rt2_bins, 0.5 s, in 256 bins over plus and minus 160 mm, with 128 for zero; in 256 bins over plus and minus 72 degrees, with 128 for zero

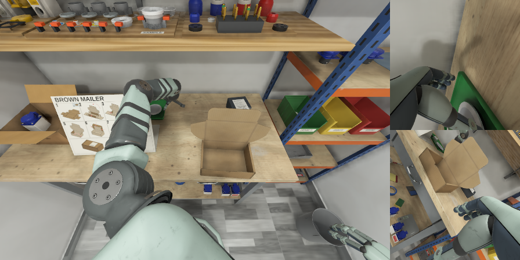R 357 -269 1059, 12 19 -97, 44 87 22, 81, tips 12 -9 104, 17 85 106, 3 88 105, -11 89 102. L 501 649 952, -31 39 -87, -74 -67 -4, 81, tips 13 11 103, 18 -90 104, 3 -90 105, -10 -90 102. Base. Head 41 52. Camera 110 50 1550, 47 41 -79, 66 -75 0

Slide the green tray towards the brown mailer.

0 128 128 128 128 128 128 1 128 128 128 128 128 128 128 128 128 128 128 128 121 144 106 130 129 129 0 128 128 128 128 128 128 128 128 128 128 128 128 128 128 128 128 128
